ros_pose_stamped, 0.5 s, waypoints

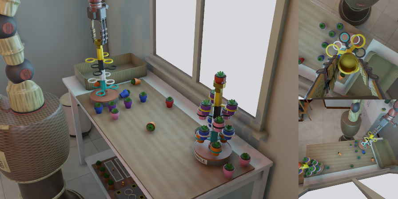R 499 -59 400, 0 0 -100, -16 99 0, 50. Base. Camera -667 -1322 992, 68 53 -50, 61 -79 -2
pose: {position: {x: 0.4991, y: -0.0589, z: 0.3996}, orientation: {x: 0.080, y: -0.997, z: -0.002, w: 0.002}}
gripper: {position: 0.0497}
base: {forward: 0.0000, left: 0.0000, turn_left: 0.000}

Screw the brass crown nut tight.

pose: {position: {x: 0.4986, y: -0.0597, z: 0.4011}, orientation: {x: 0.077, y: -0.997, z: -0.001, w: 0.000}}
gripper: {position: 0.0598}
base: {forward: 0.0000, left: 0.0001, turn_left: 0.000}
